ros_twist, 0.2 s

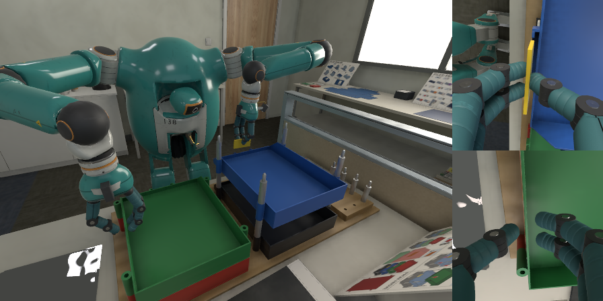R 546 -206 150, 0 7 -100, -13 99 7, 15, tips 0 -17 145, 12 15 146, -12 16 147. L 288 190 183, -8 -6 -99, 99 13 -9, 0, tips 0 8 145, 12 -6 146, -12 -7 146. Base. Camera 947 -125 516, -83 32 -46, 35 94 2

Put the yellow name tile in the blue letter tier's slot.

right_twist: {linear: {x: 0.000, y: 0.000, z: 0.000}, angular: {x: 0.00, y: 0.00, z: 0.00}}
right_gripper: {position: 0.016}
right_thumb: {thumb_x: 0.000, thumb_y: 0.000, thumb_z: 0.000}
right_index: {index_x: 0.000, index_y: 0.000, index_z: 0.000}
right_middle: {middle_x: 0.000, middle_y: 0.000, middle_z: 0.000}
left_twist: {linear: {x: 0.001, y: -0.001, z: -0.004}, angular: {x: 0.00, y: 0.00, z: 0.00}}
left_gripper: {position: 0.000}
left_thumb: {thumb_x: 0.000, thumb_y: 0.000, thumb_z: 0.000}
left_index: {index_x: 0.000, index_y: 0.000, index_z: 0.000}
left_middle: {middle_x: 0.000, middle_y: 0.000, middle_z: 0.000}
cmd_vel: {linear: {x: 0.000, y: 0.000}, angular: {z: 0.00}}
